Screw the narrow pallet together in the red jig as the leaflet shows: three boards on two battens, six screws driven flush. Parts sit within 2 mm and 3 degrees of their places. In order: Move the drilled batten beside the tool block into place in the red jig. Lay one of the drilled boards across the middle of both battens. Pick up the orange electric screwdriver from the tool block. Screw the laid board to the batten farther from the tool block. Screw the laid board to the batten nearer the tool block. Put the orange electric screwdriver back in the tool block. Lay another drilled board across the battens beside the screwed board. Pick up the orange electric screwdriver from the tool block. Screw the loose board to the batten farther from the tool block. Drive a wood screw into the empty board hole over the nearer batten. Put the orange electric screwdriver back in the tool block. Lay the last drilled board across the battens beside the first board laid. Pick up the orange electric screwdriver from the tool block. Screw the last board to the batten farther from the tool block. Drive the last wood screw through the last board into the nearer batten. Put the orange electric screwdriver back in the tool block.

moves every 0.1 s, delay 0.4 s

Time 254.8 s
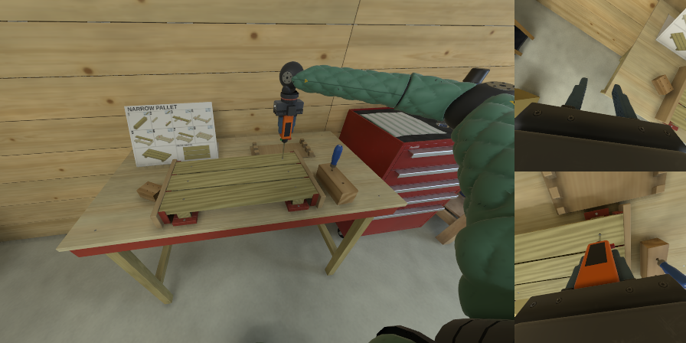C540 R534586425501600498598500519042e637536353 L321565316474584548588500547046e319547168 E491539

R502510499
hold
hold
R501510500
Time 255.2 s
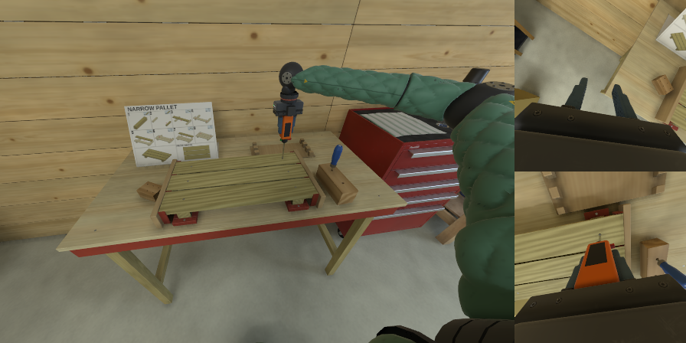C540 R534587425501600499598499519042e637536354 L321565316474584548588500547046e319547168 E491539

hold
R501510499
hold
hold
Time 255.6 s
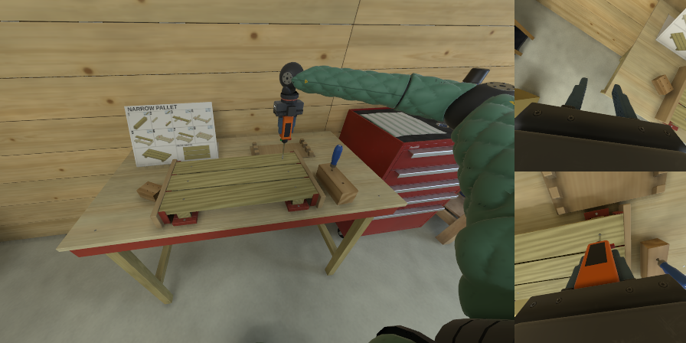C540 R534587425501600499598500519042e637536353 L321565316474584548588500547046e319547168 E491539

R501510499
hold
R501511499
hold
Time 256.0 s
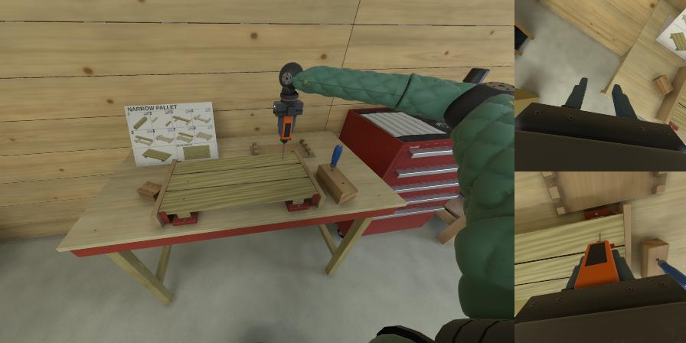C540 R534587425501600499598499519042e637536354 L321565316474584548588500547046e319547168 E491539

hold
hold
hold
R502511500
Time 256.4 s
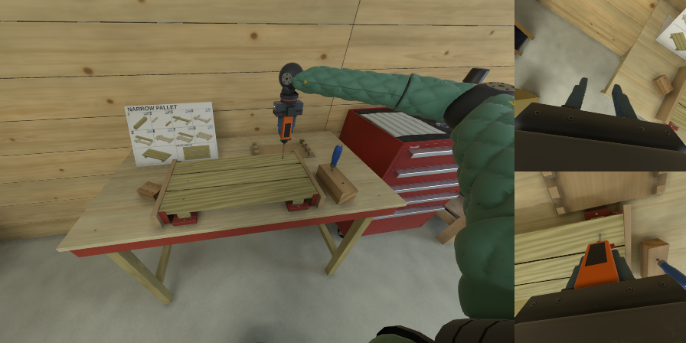C540 R534587425501600499598499519042e637536354 L321565316474584548588500547046e319547168 E491539

hold
R501511499
R501511499
hold
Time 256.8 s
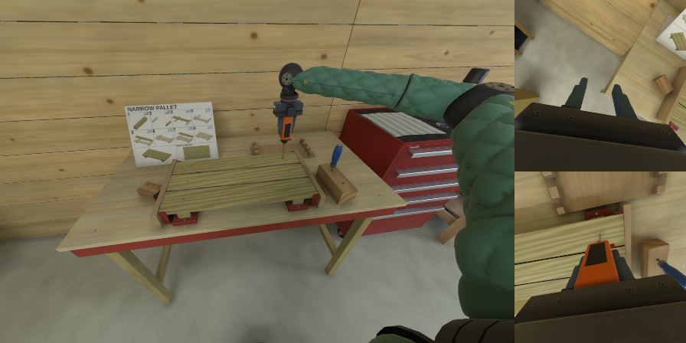C540 R534587425501600499598499519042e637536354 L321565316474584548588500547046e319547168 E491539

hold
R501511499
hold
hold
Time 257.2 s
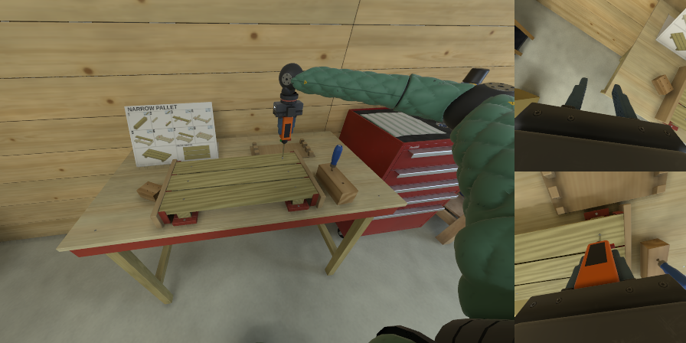C540 R534587425501600499598499519042e637537354 L321565316474584548588500547046e319547168 E491539

R502512499
hold
hold
R501512500
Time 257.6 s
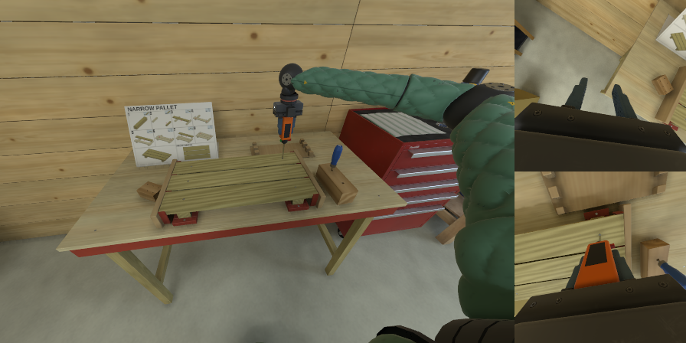C540 R534588425501600499598499519042e637537354 L321565316474584548588500547046e319547168 E491539

hold
R501512499
hold
R502512499
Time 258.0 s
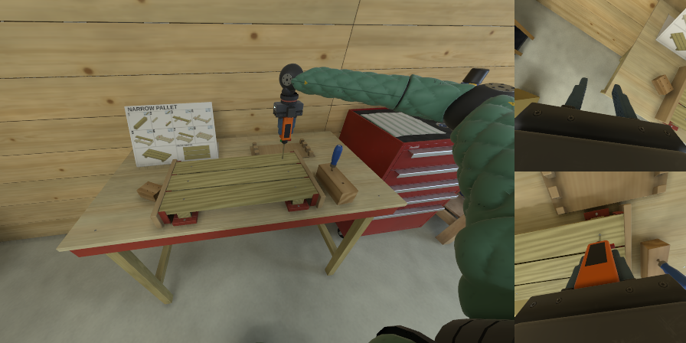C540 R534588425501600499598499520042e637537354 L321565316474584548588500547046e319547169 E491539

hold
R501513499
hold
hold
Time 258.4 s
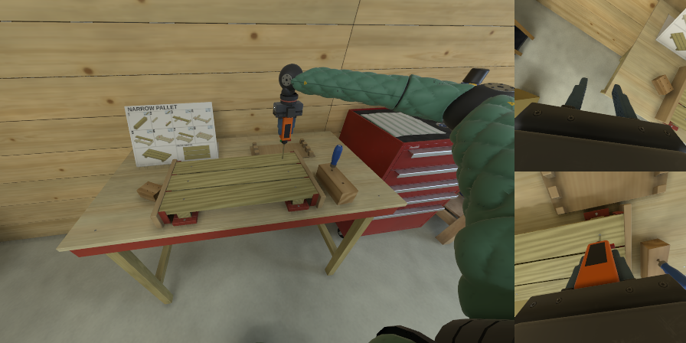C540 R534588425501600499598499520042e637537354 L321565316474584548588500547046e319547169 E491539

hold
R502513500
hold
hold
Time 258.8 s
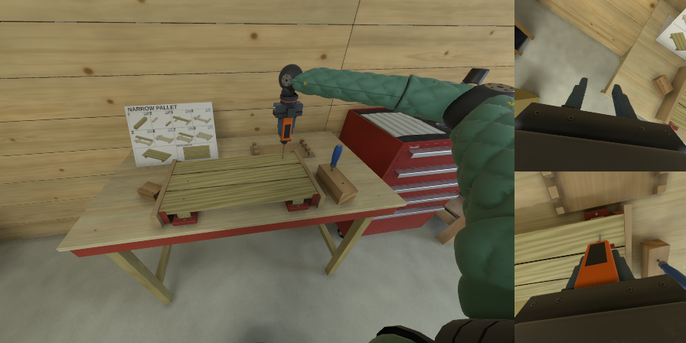C540 R534588425501600499598499520042e637537354 L321565316474584548588500547046e319547169 E491539

R501513499
hold
hold
hold
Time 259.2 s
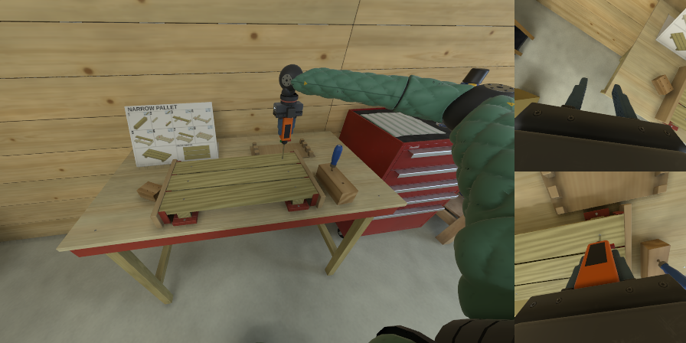C540 R534588425501600498598499520042e637537354 L321565316474584548588500547046e319547169 E491539

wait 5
R502504499
R502495499e499496500
R504482497
R508471493
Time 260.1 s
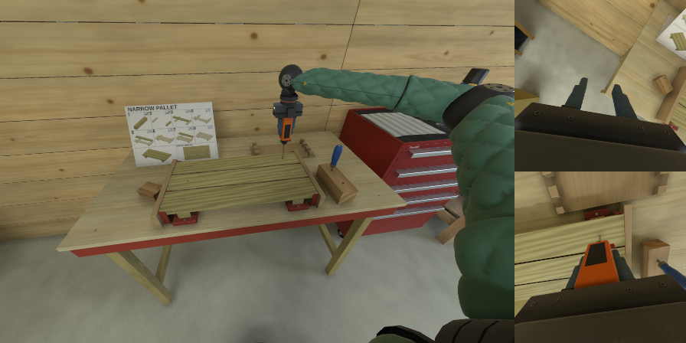C540 R534588425501600499598499520042e637537354 L321565316474584548588500547046e318547169 E491539

R520472482
R533479472
R540484468
R541487468
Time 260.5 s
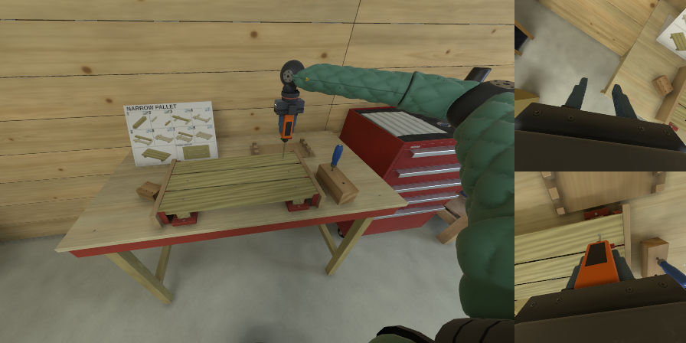C540 R534584423500600498598500518042e638535352 L321565316474584548588500547046e319547167 E491539

R541489468e532500470
R541490468
R540492468
R542494466
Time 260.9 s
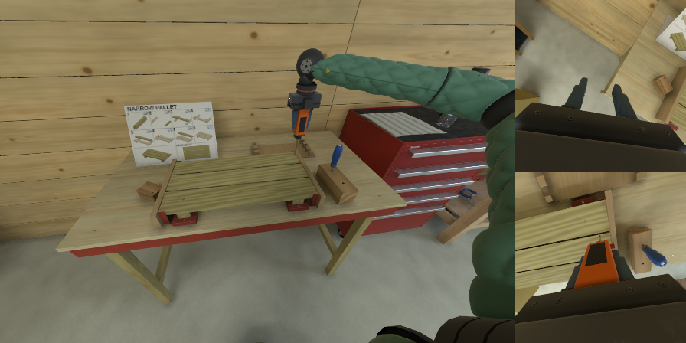C540 R547576413500600499598500518042e649533343 L321565315474584548588500547046e319547167 E491539

R543496466500499500500
R542499468
R539503470
R537507472e523511464
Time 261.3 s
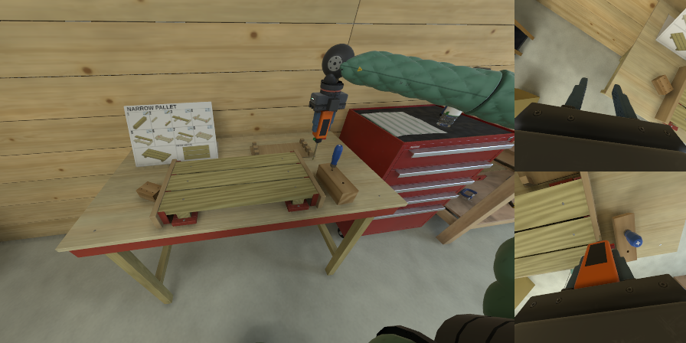C540 R564573399500600499598500518042e664535328 L321565316474584548588500547046e319547167 E491539

R530508477e518509470
R523507482e512508478
R515507487e508506485
R509506492
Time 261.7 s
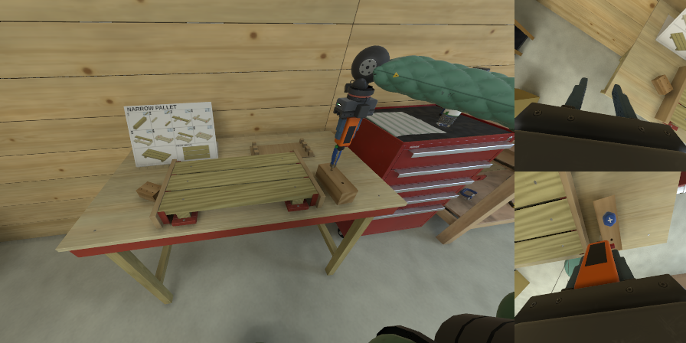C540 R581574386500600499598500519042e677540311 L321565316474584548588500547046e318547168 E491539

R505503496
hold
hold
hold
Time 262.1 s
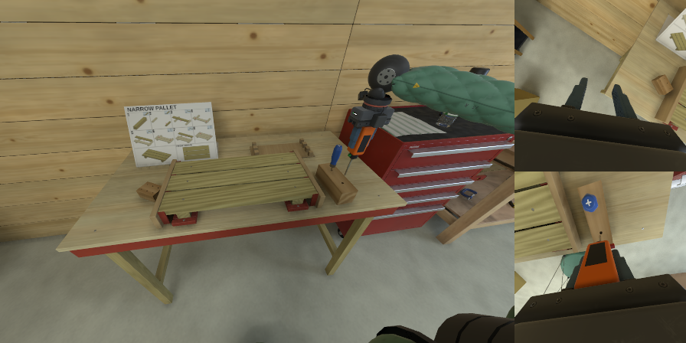C540 R589578379500600499598500519042e683544299 L321565316474584548588500547046e318547168 E491539

hold
hold
R500498499
R499499499
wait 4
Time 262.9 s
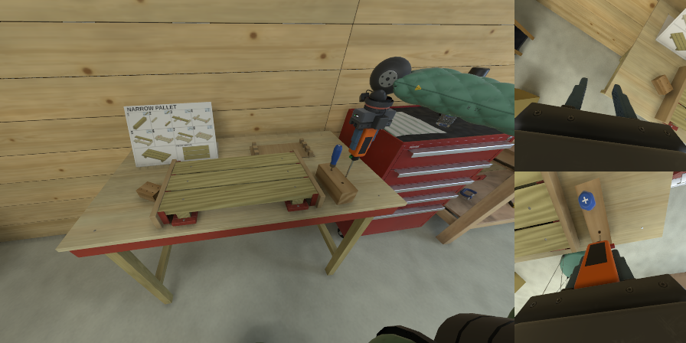C540 R590579379500600499598500519042e684544298 L321565316474584548588500547046e318547168 E491539

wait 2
R501509500
R502520501
R502521501
R501515500
R500517498
R501522498
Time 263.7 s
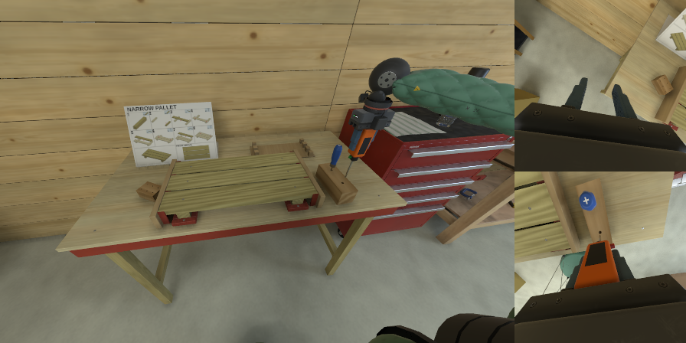C540 R590580379500600499598500519042e684545298 L321565316474584548588500547046e318547168 E491539

R501526499
R501527499
R501521499
R501511499
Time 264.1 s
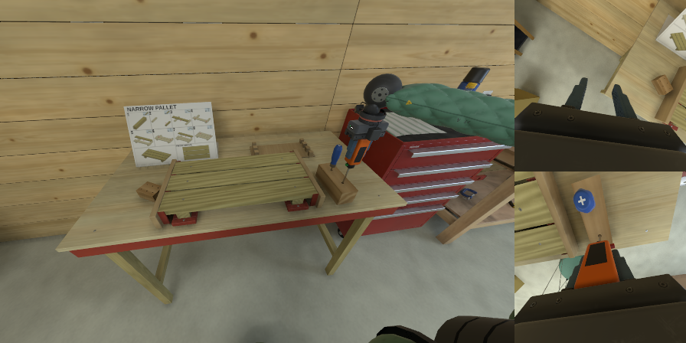C540 R590590379500600499598500519042e684547297 L321565316474584548588500547046e318547168 E491539

R501504499
hold
hold
R500499499500500499524
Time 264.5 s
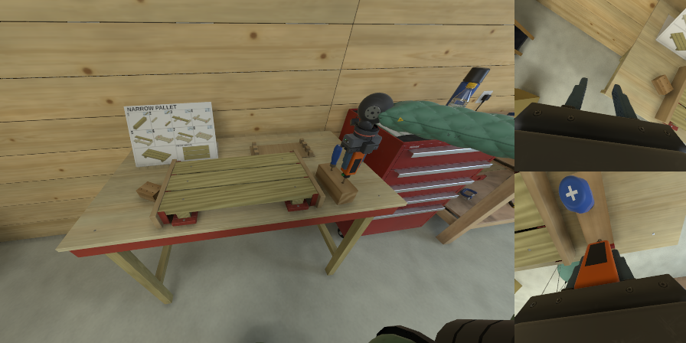C540 R590601379500600499598500519042e685550297 L321565316474584548588500547046e318547168 E491539

hold
hold
hold
R501499499
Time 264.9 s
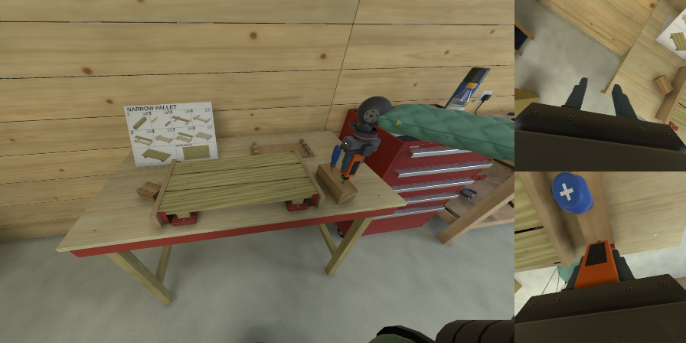C540 R590603379500600499598500519042e685550297 L321565316474584548588500547046e318547168 E491539

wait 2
R501478499e498492503
R501457499e498486503
R500447499e497486505
R500449498500500500506
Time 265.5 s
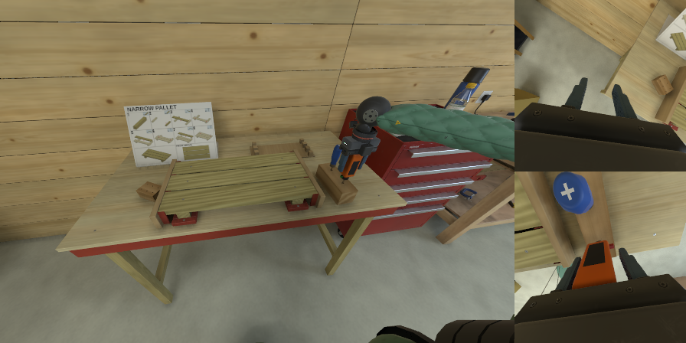C540 R590603379501600499598499519066e685550297 L321565316474584548588500547046e318547168 E491539

R499455493504500500500
R498464486509500499515
R498472479513500498500
R497476474516500497509
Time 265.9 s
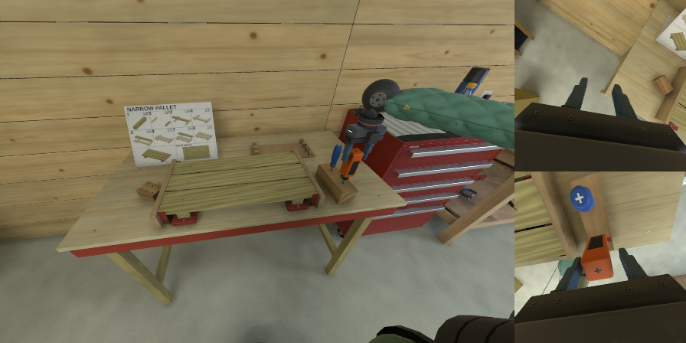C540 R590588379501600499598499519066e684546297 L321565316474584548588500547046e318547168 E491539

R497479473517500497500
R497480475516500497500
R498487484510500498500
hold
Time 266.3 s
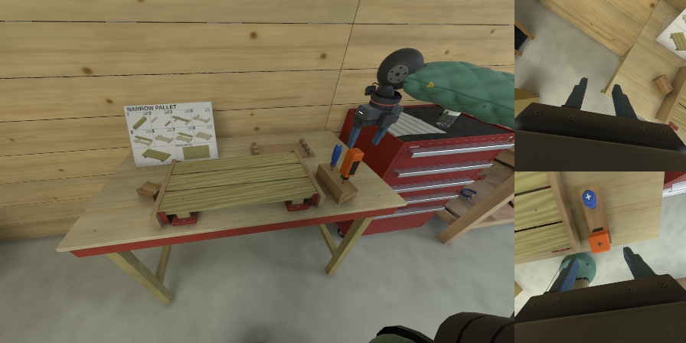C540 R589572374502599511598496518081e686544293 L321565316474584548588500547046e318547168 E491539

R501499500
hold
hold
hold
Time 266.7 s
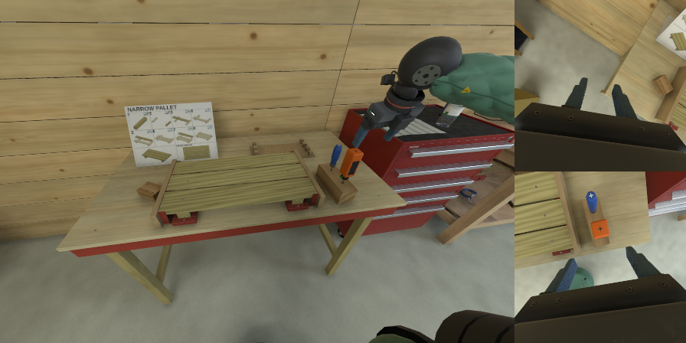C540 R587565365507594532598487516090e689545286 L321565316474584548588500547046e318547169 E491539

R501498498
R501498498
hold
hold
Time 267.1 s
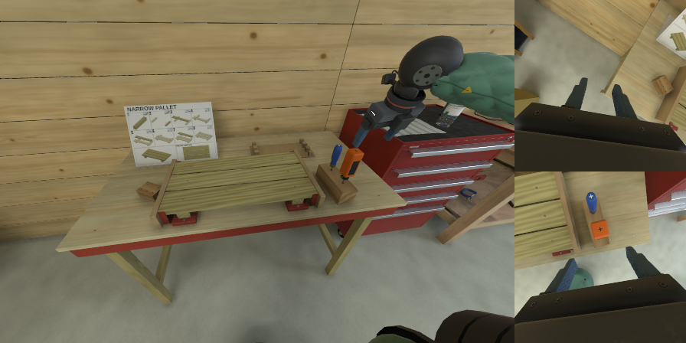C540 R587565365507594532598487516090e689545286 L321565316474584548588500547046e318547168 E491539

hold
hold
hold
hold
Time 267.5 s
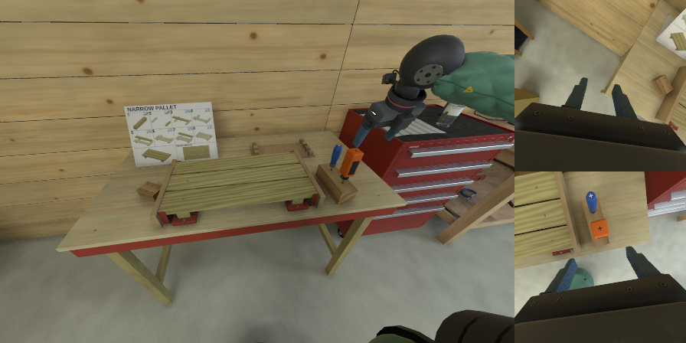C540 R587564365507594532598487516090e689545286 L321565316474584548588500547046e318547169 E491539

hold
hold
hold
hold
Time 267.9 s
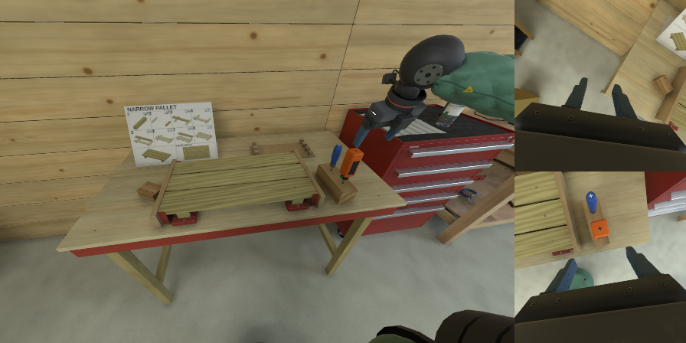C540 R587564364507594532598487516090e689545286 L321565316474584548588500547046e318547168 E491539

hold
hold
hold
hold
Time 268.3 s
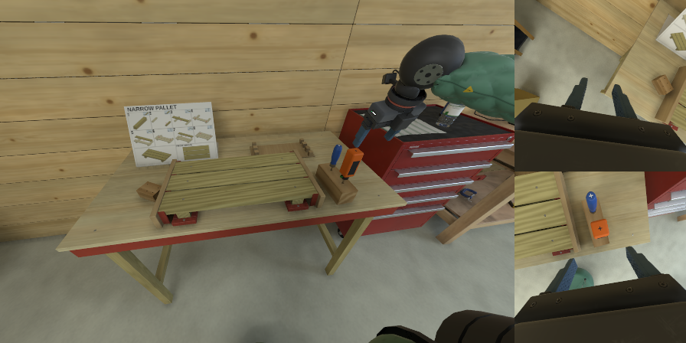C540 R587564364507594532598487516090e689545286 L321565316474584548588500547046e318547168 E491539

done
